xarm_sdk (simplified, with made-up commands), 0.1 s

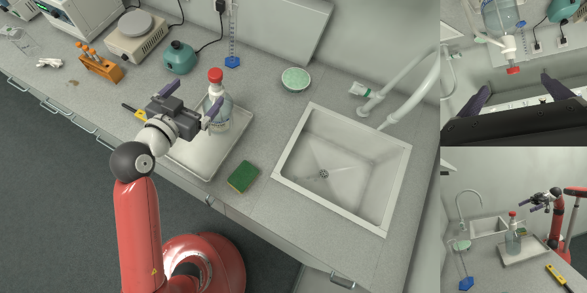R 482 -200 1138, 72 -65 -25, 67 74 0, 110. Camera 155 -191 1560, 39 -6 -92, -24 -97 -4
arm.set_servo_cartesian([482.3, -199.8, 1137.6, -179.6, 75.6, 138.5])
arm.set_gripper_position(847)

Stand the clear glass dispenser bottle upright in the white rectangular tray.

arm.set_servo_cartesian([477.9, -196.3, 1143.4, -179.5, 75.6, 138.6])
